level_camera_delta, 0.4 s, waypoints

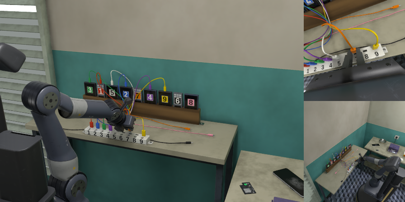R -121 726 1448, 27 70 67, 93 0 -37, 15. Base. Camera 1639, -1 38 92, 100 2 0

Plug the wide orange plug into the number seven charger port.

R499512499500500500485
